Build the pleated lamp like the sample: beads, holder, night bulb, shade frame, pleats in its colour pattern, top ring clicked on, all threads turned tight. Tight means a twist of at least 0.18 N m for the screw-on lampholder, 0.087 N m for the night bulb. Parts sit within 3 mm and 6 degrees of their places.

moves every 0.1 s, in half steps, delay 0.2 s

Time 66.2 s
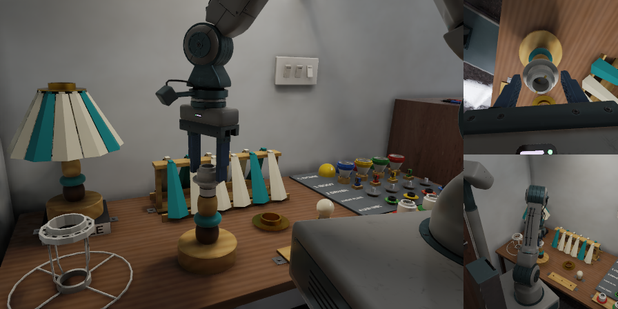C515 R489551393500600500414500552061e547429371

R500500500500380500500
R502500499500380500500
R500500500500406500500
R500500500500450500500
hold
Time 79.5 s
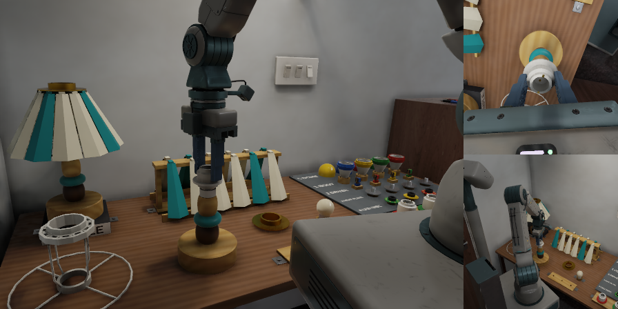C515 R489551393500600500564500423041e532430349

R500504500500538500500
R500502500500524500500
R500502500
hold
R500502500500502500500
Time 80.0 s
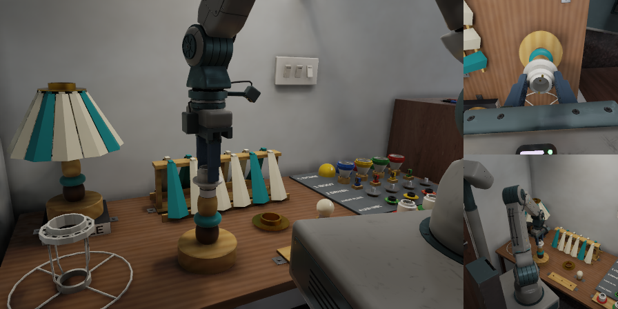C515 R489551393500600500544500410040e531430347

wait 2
R500504500500510500500
R500504500500520500500
R500504500500526500500
R500504500500524500500
R500504500500516500500
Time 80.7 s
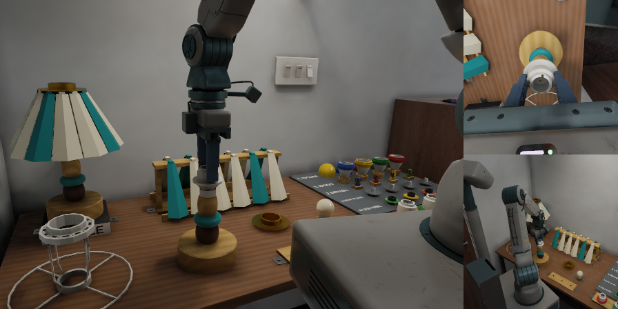C515 R489551393500600500535500406040e530430346

hold
R500504500500504500500
hold
hold
R500500500500500500500
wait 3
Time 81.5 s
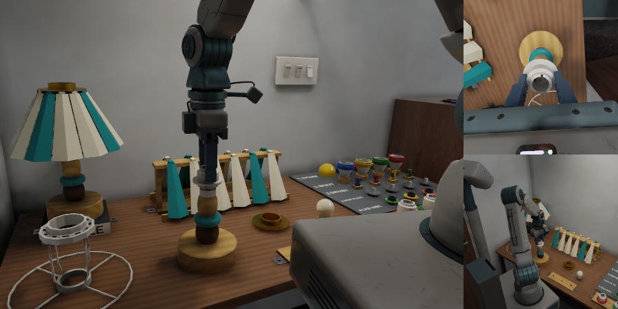C515 R489551393501600500529500404040e530431346

R500500500500500500521
hold
hold
hold
R501494502
R501480502500502500500
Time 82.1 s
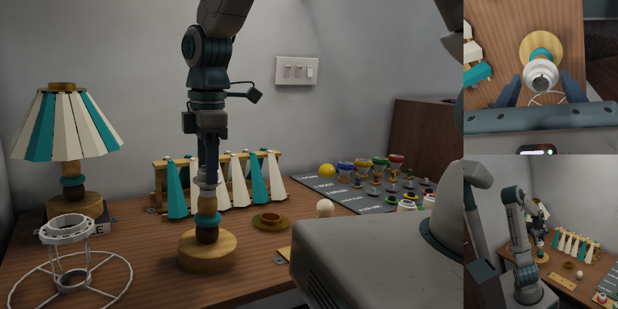C515 R489551393501600500529500404061e529431346

R506464501500502500497
R513450506
R528450513
R548468528
R572490539500502500500
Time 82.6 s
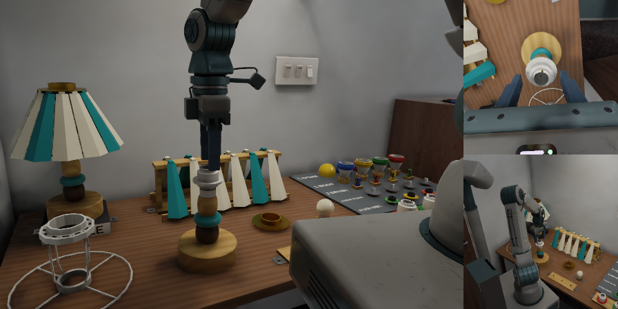C515 R492542394500600500528500404058e536427344

R591504552
R603510556500500500500
R607516558
R606524557
R604530558
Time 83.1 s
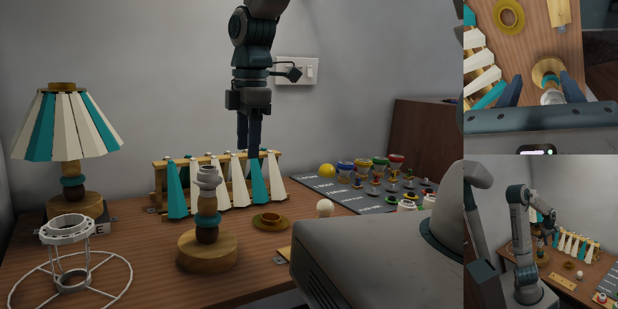C515 R514543406500600500528500404058e544424351

R603536556
R602542555
R596548554
R596552554
R591554550
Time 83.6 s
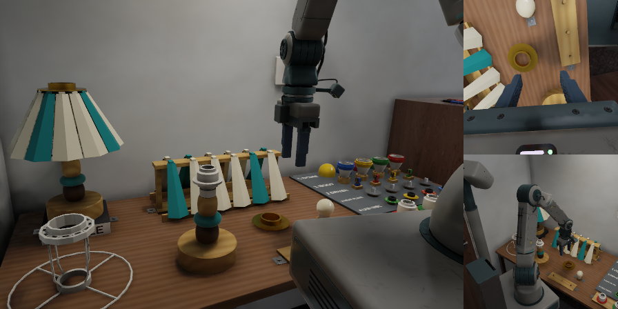C515 R539552421500600500528500404058e547426365

R583552545
R566552538
R546556525
R527556515
R513546506
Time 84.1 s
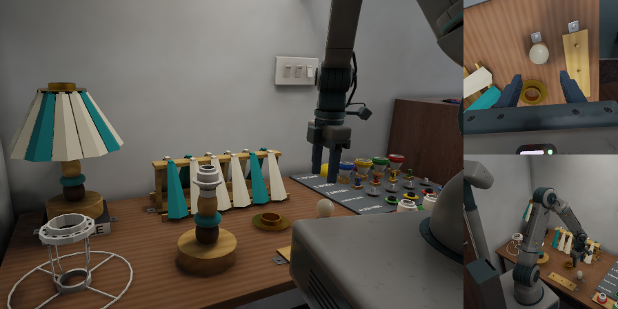C515 R557566431500600500527500404058e551434383

R504530502
R499514498
hold
hold
hold
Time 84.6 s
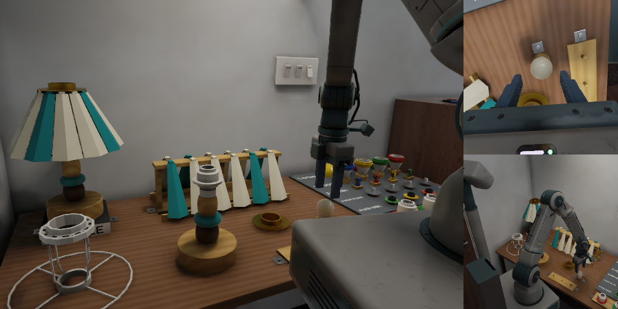C515 R559573432500600500527500404058e551438389

R500516500
R502532499
R502548499
R502552499
R500544500
R500530500
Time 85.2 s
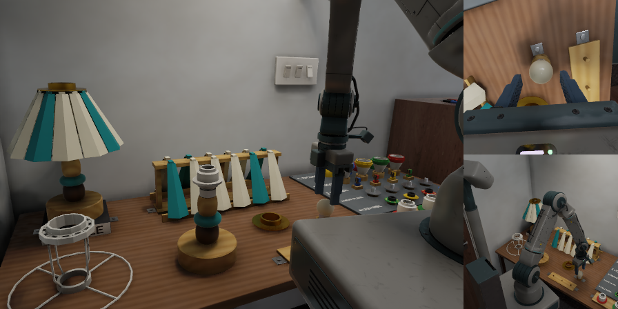C515 R559580432500600500528500404058e552443395

R500514500
R500504500500500500481
hold
hold
hold
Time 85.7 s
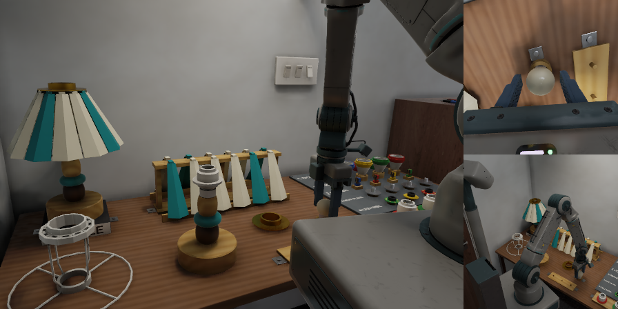C515 R559585432500600500527500404042e552446398

R502498499
R500484500
R500468500
R497450499500496500500
R495438496500488500500
R486424493500472500500
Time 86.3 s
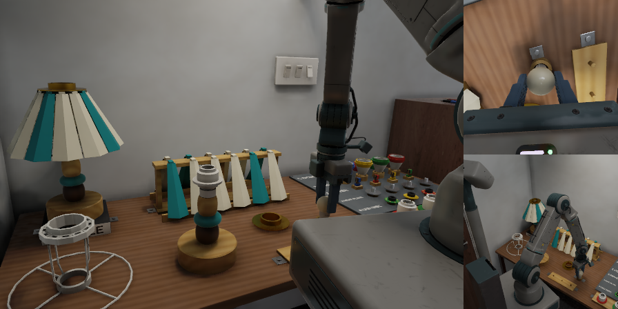C515 R559581432500600500528500404041e552442394

R478416488500456500500
R473418485499446498500
R469428482499444498500
R466438482500444500500
R462444480498442501500
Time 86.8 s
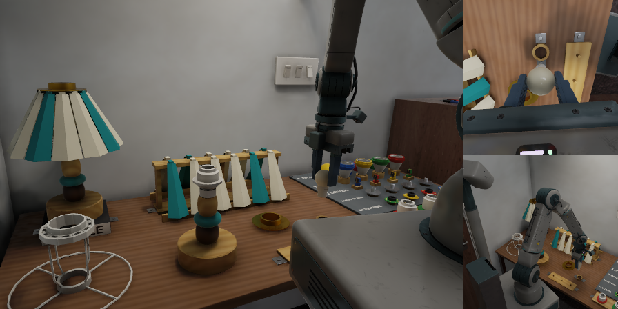C515 R555562429500600500557500418041e553430378

R459448479498442501500
R457452479500442500500
R456456477500444500500
R456458474499444498500
R454460475500442500500
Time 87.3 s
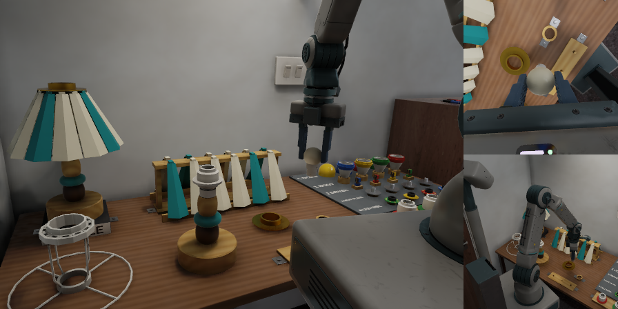C515 R545549424500600500590501456041e558423366

R453460476500442500500
R453464474498444501500
R451466473498444501500
R451468473500442500500
R448468472500442500500
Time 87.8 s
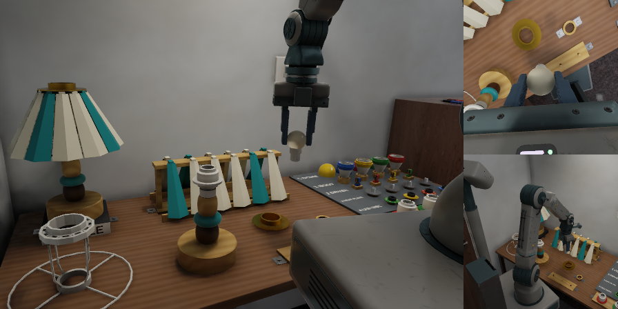C515 R532538416499600500600501509041e561420359

R448470472500444500500
R447474471500444500500
R447476471500442500500
R447478471500442500500
R447480471500444500500
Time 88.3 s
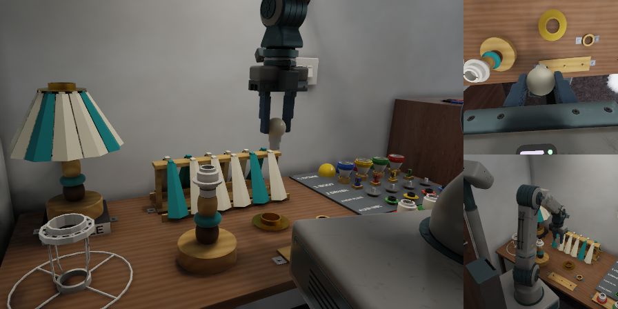C515 R520531410500600500586500552041e562419354

R444484470500444500500
R443488469500444500500
R442494467498442501500
R439506466498442501500e471508503
R438516465500444500500
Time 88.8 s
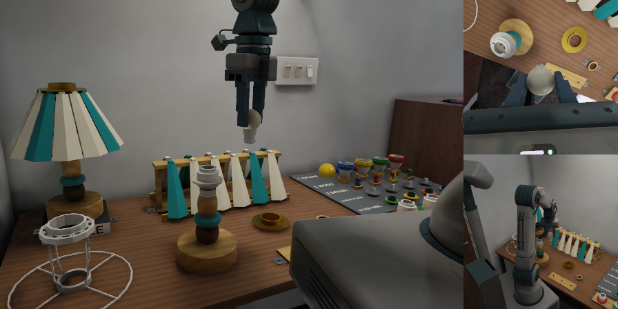C515 R506527402500600500550500586041e560419353

R439526466500452500500
R447530471500464500500
R462528480500478500500
R477522487500488500500
R488512493
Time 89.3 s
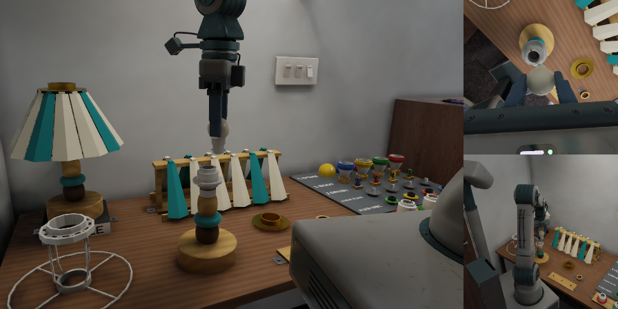C515 R492532394500600499512501599041e551422356

hold
hold
hold
hold
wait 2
R503498501
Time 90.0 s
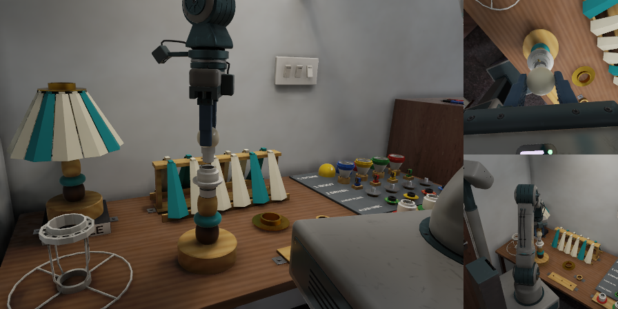C515 R489534393500600499508501600041e549423356

hold
R501500502
hold
hold
R500502500500502500500
R500504500500504500500
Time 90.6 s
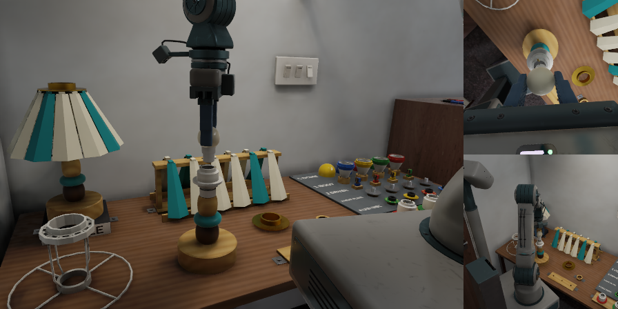C515 R490534393500600499508501600041e550423356

R499508498500504500500
R499510498500504500500
R501512497
R500512500500502500500
R500512500
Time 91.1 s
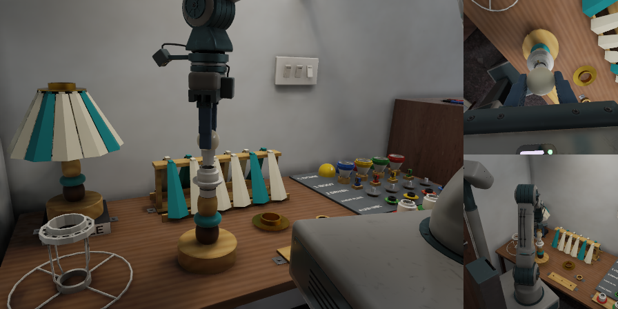C515 R489537393500600499512501599041e548423357

R500512500
R502512499
R500512500
R500510500
R500510500
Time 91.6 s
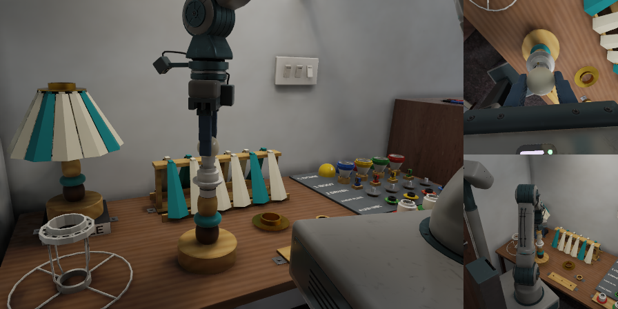C515 R489539393500600499512501599041e547424358

R500510500
R500510500
R500508500
R500500500
hold
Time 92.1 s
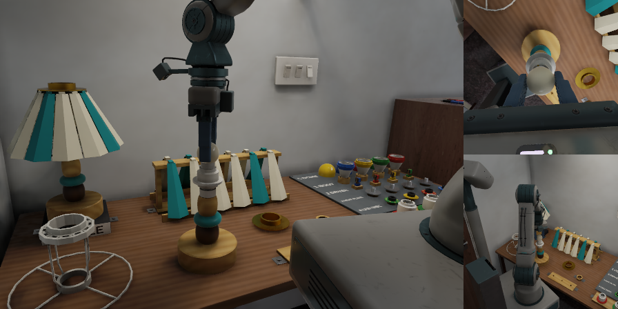C515 R489542393500600499512501599041e546425359

hold
hold
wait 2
R501500502500526500500
R501500502500552500500
R501500502500564500500
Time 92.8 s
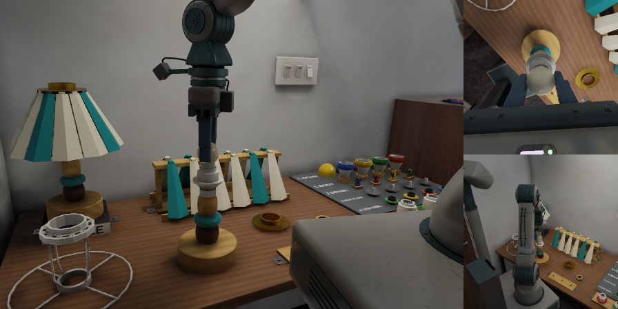C515 R489542393500600499517501599041e546425359

R501500502500562500500
R501500502500550500500
R501500502500538500500
R501500502500530500500
R501500502500526500500
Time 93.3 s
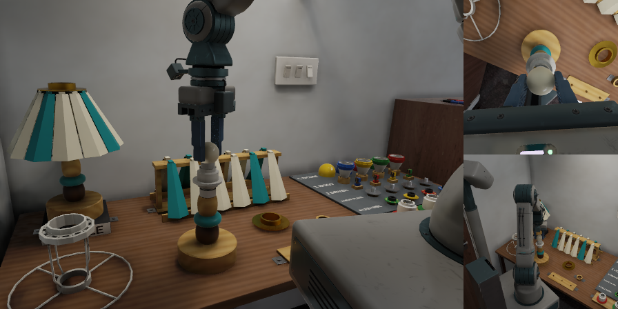C515 R489542393500600499560501580041e544425356

R501500502500516500500
hold
hold
R501500502500502500517
hold
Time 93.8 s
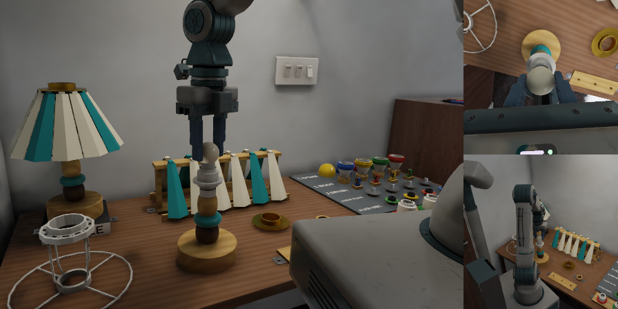C515 R489542393500600499569501572041e544425356

hold
hold
R499498498
R500484500
R499466498500500500540
R493446497500500500540
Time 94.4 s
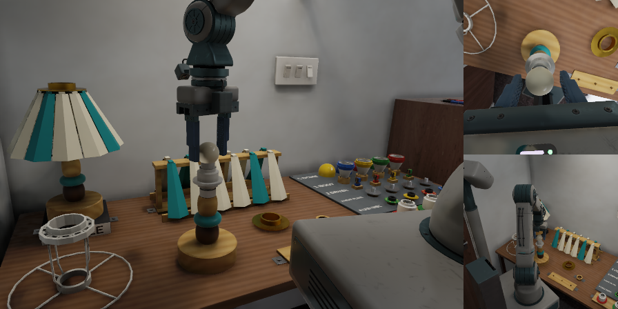C515 R489541393500600499570501572058e544425356

R484436494500502500512
R462450487502508499500
R441472477502512499500
R414494466500518500500
R398504463500520500500
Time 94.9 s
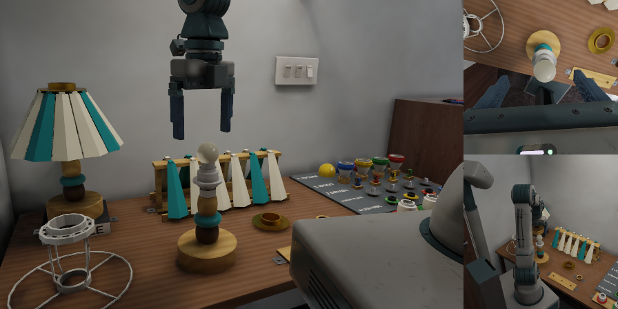C515 R485529391500600500572500569100e546423352

R393518459500522500500
R393532459501522502500
R398544460501522502500
R402552462501520502500
R403558464501520502500e418562485
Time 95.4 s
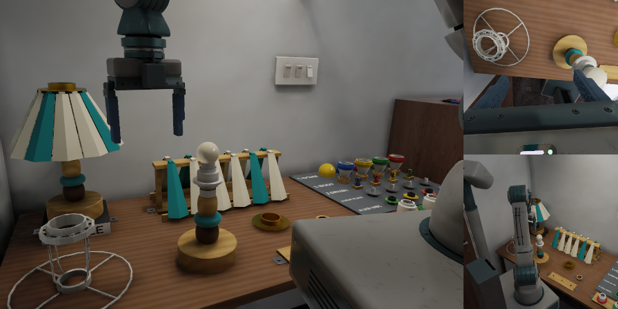C515 R457534380500600500584499554100e528433352

R407562466499518503500e420568484
R418560468499516503500e431566486
R432556474500514500500e441562491
R453556481500510500500
R471560488501506502500
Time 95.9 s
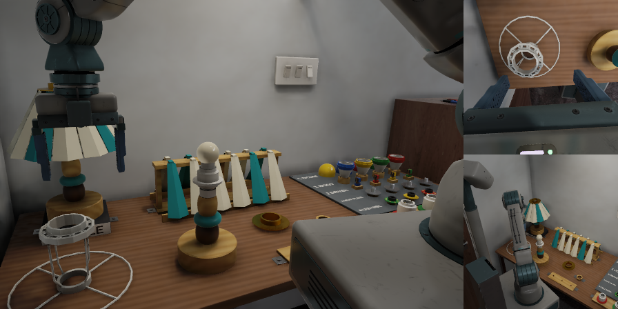C515 R437548372500600500591500541100e509449349

R488550496
R496534498
R500516500
hold
hold
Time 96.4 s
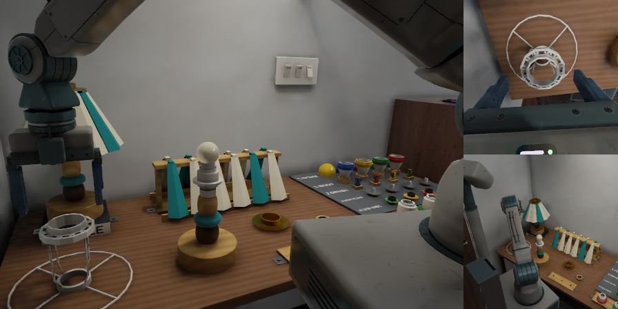C515 R431559370500600501593500537100e504456349

hold
R504512499497502499500
R508526497
R508542497
R504544499
R503538501
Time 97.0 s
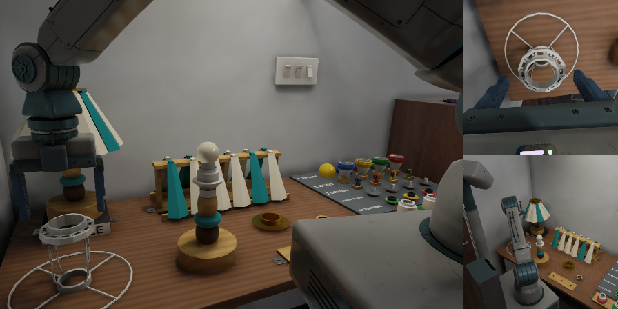C515 R432563370500600499593500537100e503458349

R501524502
R500510500
hold
hold
R500500500500500500479
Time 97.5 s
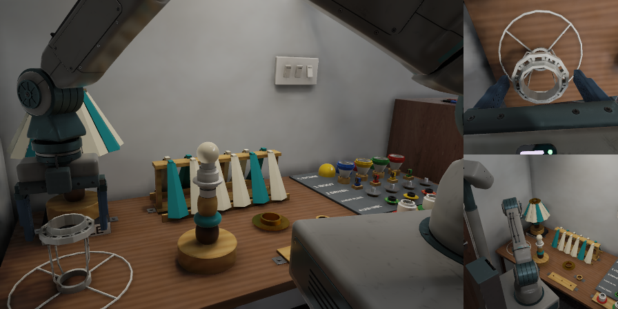C515 R432570370500600499593500537100e501460350

hold
hold
hold
R500498500
R500484500500500500497
R503466501
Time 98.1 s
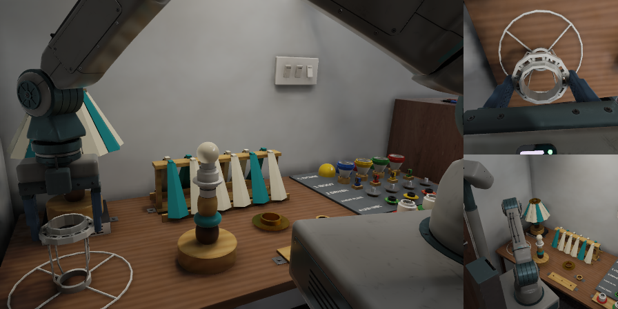C515 R432570370500600499593500537081e501460350

R504442502
R507422503
R515404504
R524392508
R533386509
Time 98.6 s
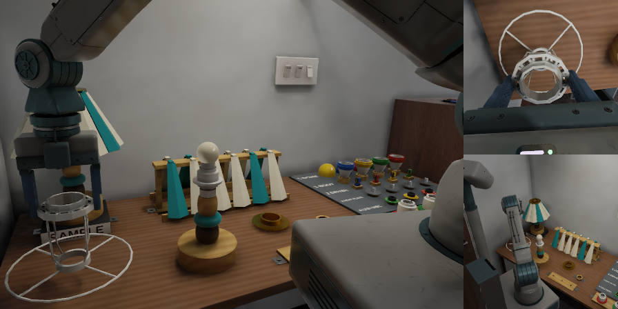C515 R434555370500600500593500537081e507452349

R537386512
R542388513
R547392516500498500500
R554394519
R559398520
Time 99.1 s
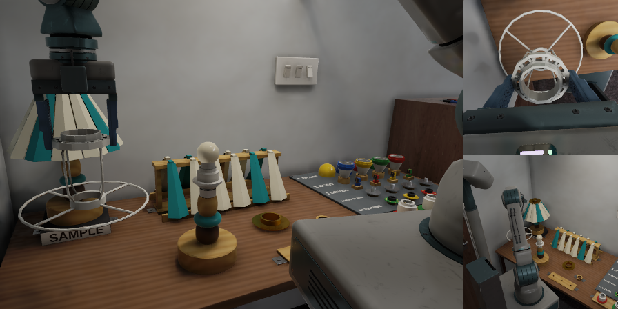C515 R443527373500600500593500537081e522437348

R564404524500498500500
R575416529500496500500
R587436536500496500500
R598456542499496498500
R606480547499496498500
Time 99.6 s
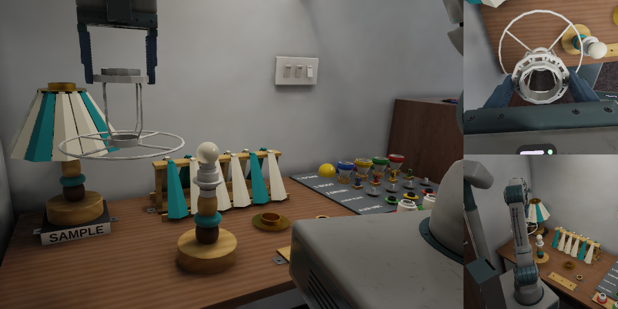C515 R463504381499600500592501540081e540425347

R606500547502496499500
R596514542502496499500
R581518535
R556516525
R534512515
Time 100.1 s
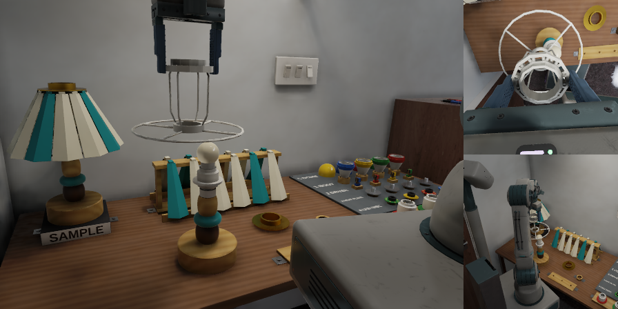C515 R485504391500600500590500543081e556419346

R516506506
hold
hold
hold
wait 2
R499500498
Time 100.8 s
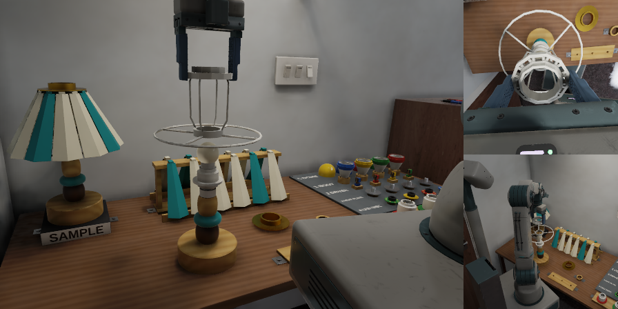C515 R490506393500600500590500543081e558418346

hold
hold
hold
R500512500
R500526500500498500500
R500536500
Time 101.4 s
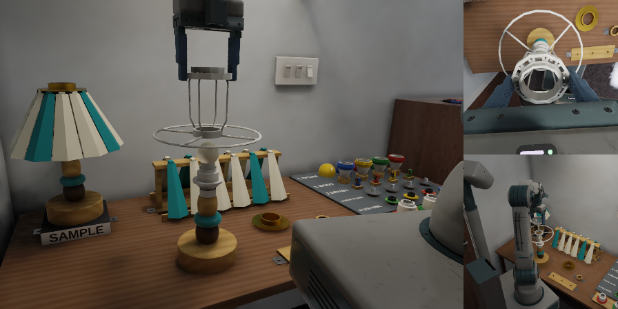C515 R489507393500600500590500543081e558418346

R502540499
R502546499
R502550499
R500548500
R500540500e479506502
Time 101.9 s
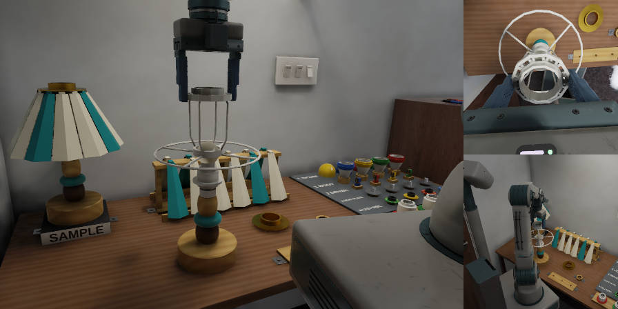C515 R489518392500600500590500543081e554420348

R500532500
R500526500
R500522500
R500518500
R502510499
